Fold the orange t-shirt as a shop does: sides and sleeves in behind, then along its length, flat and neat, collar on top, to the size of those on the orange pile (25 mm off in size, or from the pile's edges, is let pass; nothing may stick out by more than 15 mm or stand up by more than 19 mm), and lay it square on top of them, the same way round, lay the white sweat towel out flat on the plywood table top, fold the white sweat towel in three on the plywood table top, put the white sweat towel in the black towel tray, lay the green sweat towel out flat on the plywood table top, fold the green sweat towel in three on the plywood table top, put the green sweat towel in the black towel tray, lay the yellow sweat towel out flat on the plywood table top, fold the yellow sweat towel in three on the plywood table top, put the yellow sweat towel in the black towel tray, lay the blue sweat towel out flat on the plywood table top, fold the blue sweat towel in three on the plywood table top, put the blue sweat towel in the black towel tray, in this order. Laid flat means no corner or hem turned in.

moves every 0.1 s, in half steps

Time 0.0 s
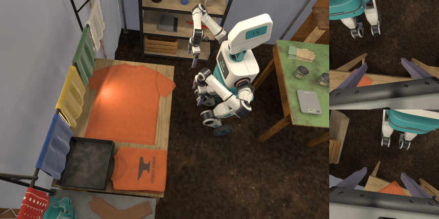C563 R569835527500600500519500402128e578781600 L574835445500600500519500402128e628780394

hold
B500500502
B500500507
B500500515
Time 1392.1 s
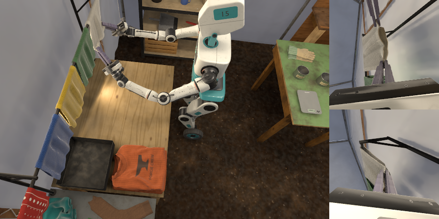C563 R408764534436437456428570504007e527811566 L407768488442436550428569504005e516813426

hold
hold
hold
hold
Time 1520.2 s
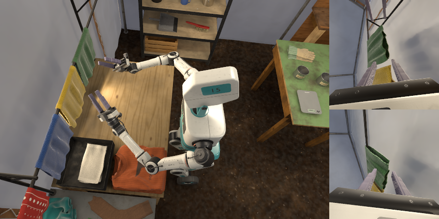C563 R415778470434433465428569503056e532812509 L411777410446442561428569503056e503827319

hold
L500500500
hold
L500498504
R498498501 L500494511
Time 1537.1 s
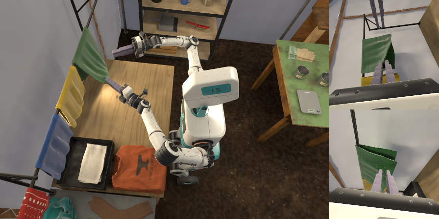C563 R437756465407505463506600499015e560784521 L434754418422503562504600500009e516731311

hold
hold
hold
hold
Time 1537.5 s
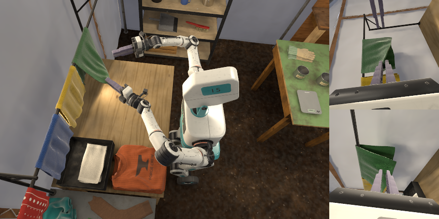C563 R437756465407505463506600499015e560784521 L434754418422503562504600500009e516731311

hold
hold
hold
hold
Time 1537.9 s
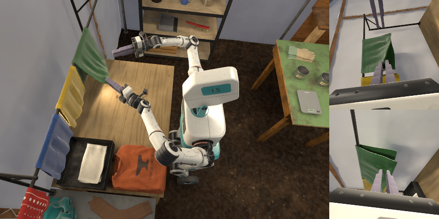C563 R437756465407505463506600499015e560784521 L434754418422503562504600500009e516731311

hold
hold
hold
hold
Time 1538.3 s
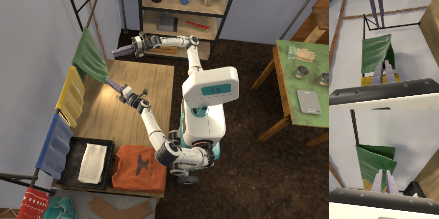C563 R437756465407505463506600499015e560784521 L434754418422503562504600500009e516731311

hold
hold
hold
hold
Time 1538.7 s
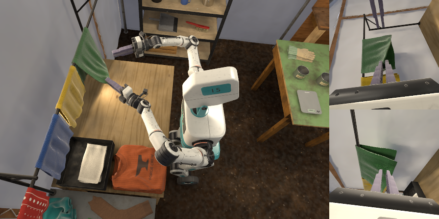C563 R437756465407505463506600499015e560784521 L434754418422503562504600500009e516731311

hold
hold
hold
hold
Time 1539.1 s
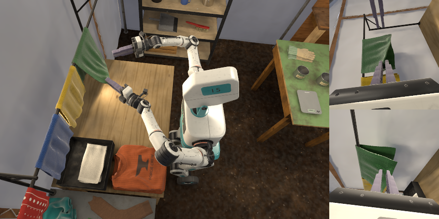C563 R437756465407505463506600499015e560784521 L434754418422503562504600500009e516731311

hold
hold
hold
hold
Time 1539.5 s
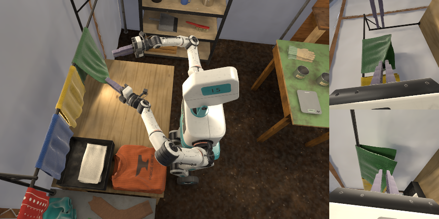C563 R437756465407505463506600499015e560784521 L434754418422503562504600500009e516731311

hold
hold
hold
hold
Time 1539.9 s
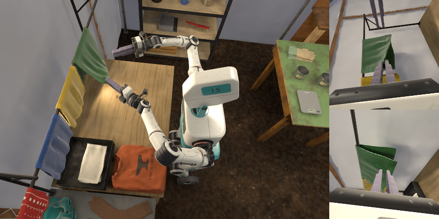C563 R437756465407505463506600499015e560784521 L434754418422503562504600500009e516731311

hold
hold
hold
hold
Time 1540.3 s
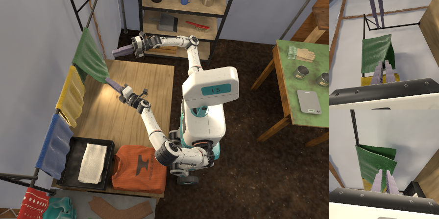C563 R437756465407505463506600499015e560784521 L434754418422503562504600500009e516731311

hold
hold
hold
hold
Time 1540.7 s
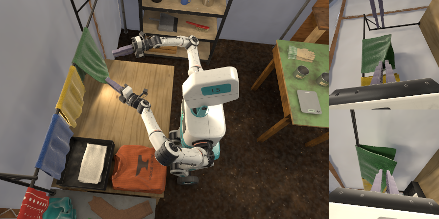C563 R437756465407505463506600499015e560784521 L434754418422503562504600500009e516731311

hold
hold
hold
hold
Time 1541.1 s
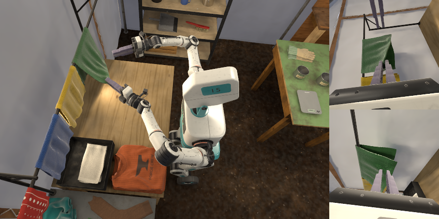C563 R437756465407505463506600499015e560784521 L434754418422503562504600500009e516731311

hold
hold
hold
hold
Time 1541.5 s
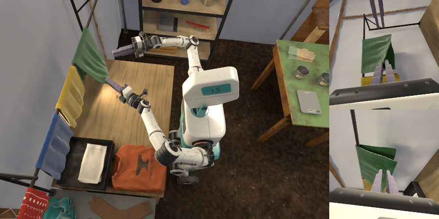C563 R437756465407505463506600499015e560784521 L434754418422503562504600500009e516731311

hold
hold
hold
hold
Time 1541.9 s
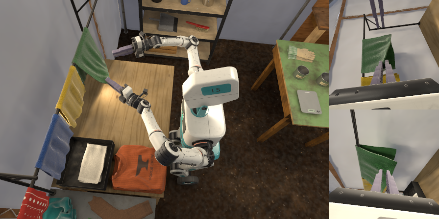C563 R437756465407505463506600499015e560784521 L434754418422503562504600500009e516731311

hold
hold
hold
hold
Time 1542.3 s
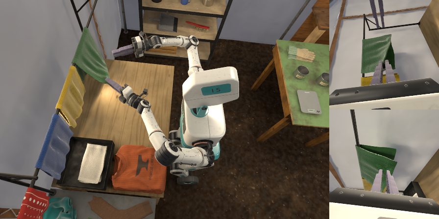C563 R437756465407505463506600499015e560784521 L434754418422503562504600500009e516731311

hold
hold
hold
hold
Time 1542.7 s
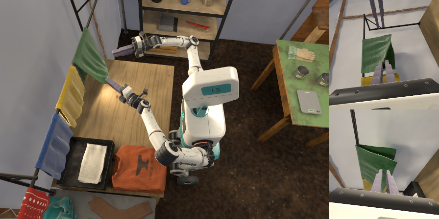C563 R437756465407505463506600499015e560784521 L434754418422503562504600500009e516731311

hold
hold
hold
hold
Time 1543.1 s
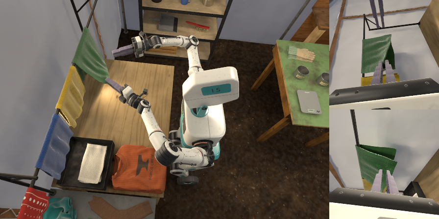C563 R437756465407505463506600499015e560784521 L434754418422503562504600500009e516731311

hold
R497508503500502506505
R496518506502502514511
R496524506501500519500
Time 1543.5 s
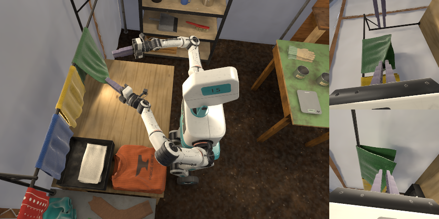C563 R436758466407499464499600500015e562785521 L434754418422503562504600500009e516731311

R495526504501500519519
R495520504500502515500
R496514500501500513500
R496510501500500511500
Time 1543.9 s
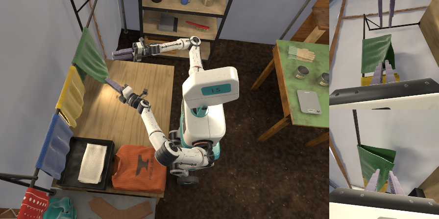C563 R435762466407488464487599500034e564786522 L434754418422503562504600500009e516731311

R495510504500502511500
R496510501502500510508
R496510501502500510500
R496510501499500509500
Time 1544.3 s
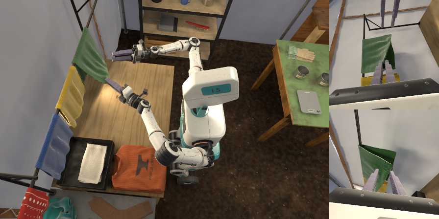C563 R434764467408482465480598501042e564788521 L434754418422503562504600500009e516731311

R496508500500500511500
R494510500500502511500
R494510500500502511506e492510497
R490512502502502514500
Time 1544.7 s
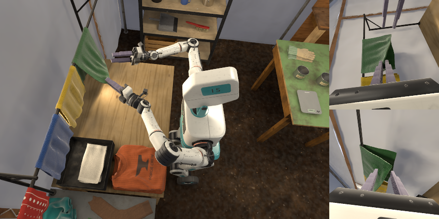C563 R433767467410474466472596501048e562790521 L434755418422503562504600500009e516731311

R487510501501500519500
R488510496501500523505
R485510495502500527500
R481510495500500528503
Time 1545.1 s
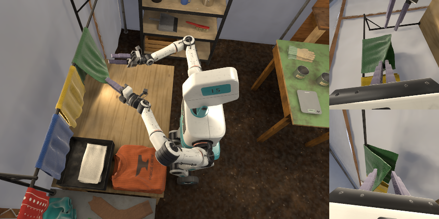C563 R430769466416458465455589503056e556784521 L434754418422503562503600500009e516731311

R479506496500500528500
R479502496501502523500
R478494494499502513500e451486485
R476486495499502507500e468500491
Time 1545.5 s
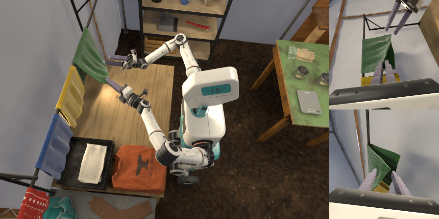C563 R425768465423447466443582502056e542777517 L434754418422503562504600500009e516731311

R476482495e478502494
R475482493501500502500e483502494
R478480494501500502500
R485482495
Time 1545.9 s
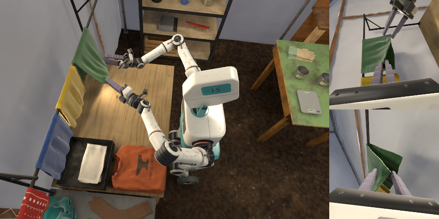C563 R420764464424445466441581503056e537777516 L434755418422503562504600500009e516730311

R492490497
hold
hold
hold
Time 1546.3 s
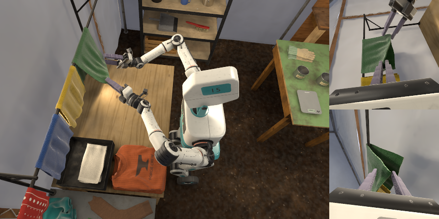C563 R419764463423446466441581503056e536776515 L434754418422503562504600500009e516730311

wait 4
R499500503500500500488
R499502503498500501474e501512502
R498504501
R498506501500500500460
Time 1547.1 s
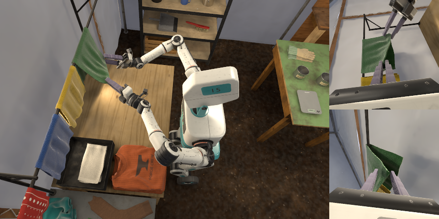C563 R419764464423445466441581502037e536778515 L434755418422503562504600500009e516730311

R497502499
R497502499500500500492e501512502
R498502501
R499504503500500500495
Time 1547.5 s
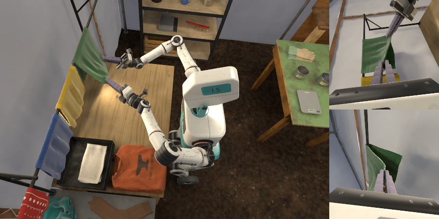C563 R419765464423445466441581502006e536779515 L434754418422503562504600500010e516730311

R498502501
R497504499e500508500
Re500508500
hold
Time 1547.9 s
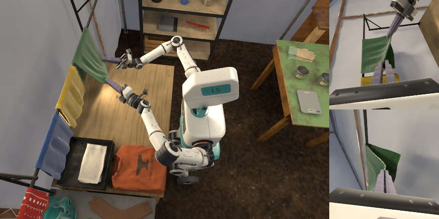C563 R418766464424445466441581502003e536781515 L434755418422503562504600500010e516731311

hold
hold
hold
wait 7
Le501494502
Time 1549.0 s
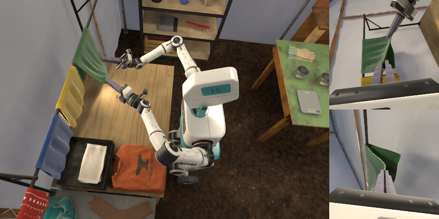C563 R418765464424445466441581502003e536780515 L434754418422503562504600500010e516731311

Le518476517
Le534462531
Le542462539
Le543464543
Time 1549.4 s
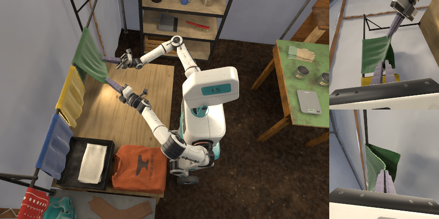C563 R418766464424445466441581502003e536780515 L434755418422503562503600500010e522724316

Le544468545
Le543472547
Le542476550
Le543478552
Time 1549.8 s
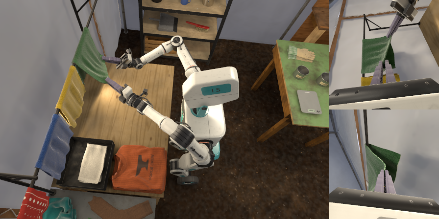C563 R418765464424445466441581502003e536780515 L434754418422503562503600500010e531718326

Re503514503 Le531486539
Re506524504
Re507528506
Re506526504
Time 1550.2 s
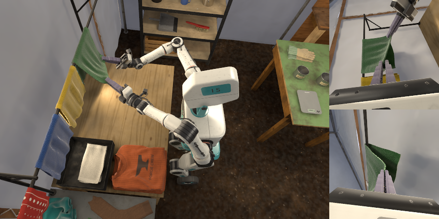C563 R418765464424445466441581502003e537784516 L434754418422503562503600500010e535717331

Re505526502 Le502500499
Re506526500
Re506524500
Re504522500
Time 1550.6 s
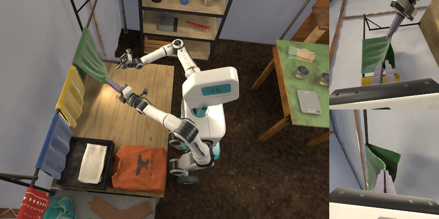C563 R418765464424445466441581502003e538790516 L434754418422503562503600500010e535717331

Re506526500
Re504528499
Re504526499
Re504526499
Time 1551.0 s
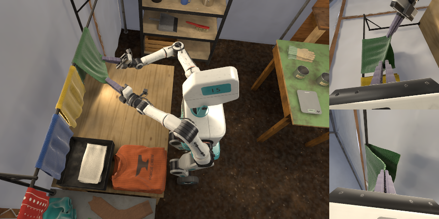C563 R418766464424445466441581502003e539795516 L434755418422503562504600500010e535717331

Re504522499
Re503526497
Re502530495
Re502530495
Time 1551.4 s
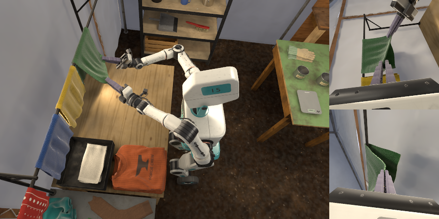C563 R418765464424445466441581502003e539801515 L434754418422503562503600500010e535717331

Re501532493
Re501536491
Re503536490
Re502538488
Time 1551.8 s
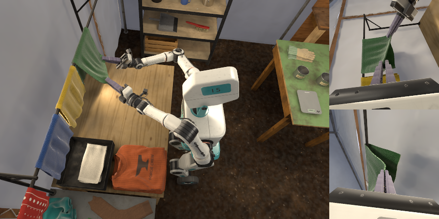C563 R418765464424445466441581502003e540808514 L434754418422503562504600500010e535717331

Re498540486
Re500542483
R503498501500500496500e504530490
R508494503500500489500 L502500499499500498500
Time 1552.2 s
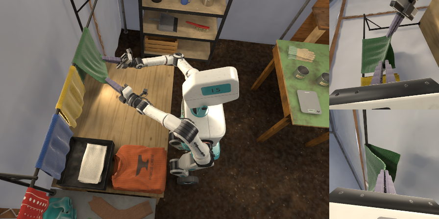C563 R419765464422447466443582502003e540816511 L434755418422503562504600500010e535717331

R512492502500500485500 L504500499500500496500
R513490501500500483500 L504498499500500496500
R514490498501498480500 L504498499500500494500
R518488497500498478500 L504498500500500494500
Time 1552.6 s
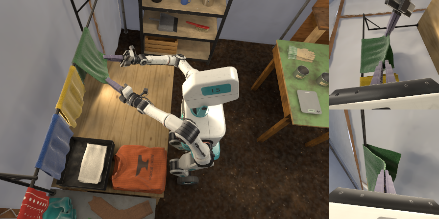C563 R422763464416458465454589502003e544819511 L435754418422506562508600500009e536716330

R522488500499498477500 L504498500500498494500
R519492510498500473500 L504500499500498494500
R522486506500500472500 L506498500499500492500
R523484504500500472500 L506496500499500492500
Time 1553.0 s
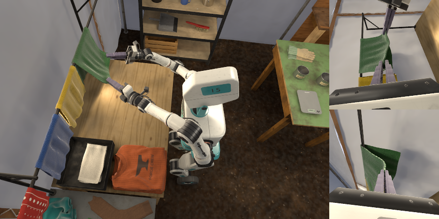C563 R427760465410474465472596501003e540829503 L436754418422511561514599499009e539715330

R525482503501500470500 L506494500499498492500
R525484503501498470500 L507496501499498492500
R527484502498498468500 L509496501501500491500
R527484498498498468500 L507496497500500489500
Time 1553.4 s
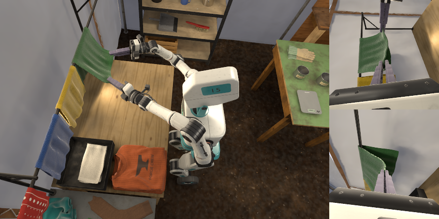C563 R432756465407495464495600500003e539819509 L438753418422516561520598499009e542714331

R527484498500498468500 L506494498498498490500
R529482501501498470500 L509492501498498490497
R529482501499498470500 L512492502500500489500
R528484500499500470500 L510490498500500489500
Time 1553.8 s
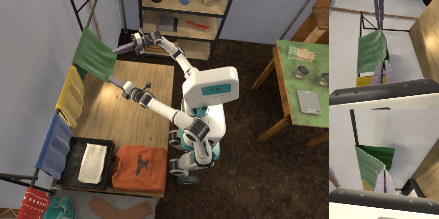C563 R439753465408516463517598500003e538804514 L440751418424523560528596499009e546713331

R528482500499500470500 L509488496498498490500
R529482501498498473500 L513488499498498490500
R526484500498498479500 L515490505501500491500
R517488500500500485500 L512492504501502491500
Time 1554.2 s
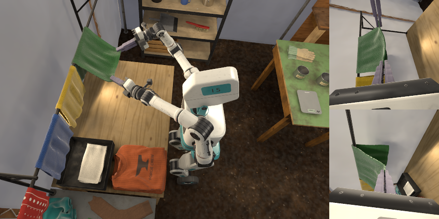C563 R444749465413532463535594499003e533794514 L443749418425529560535594499005e550712333

R513490499499500487500 L508492499498500490497e506496493
R513490499499498487500 L507492495498498490500e503498490
R515488500499498487500 L511490496497496488500e501498487
R517484500498500486500e486466493 L520484496498496484500e501498480
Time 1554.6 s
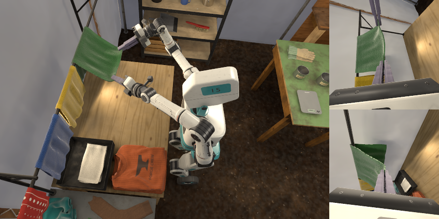C563 R447747465417540462543590499003e528789512 L445747418427536558542591498004e551711331

R521482498500500483500 L525480498499496481500e497498477
R523480499500498483500 L525480498499498481507e493500477
R517486500498498486500 L518486497498498486500e491502482
R509494501 L508492499
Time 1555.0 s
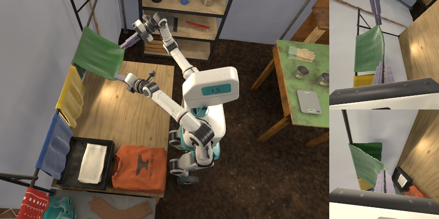C563 R451743465422548461553585498003e524781509 L449743417430544556552585498004e550711326

R502498499
L501500502
hold
hold
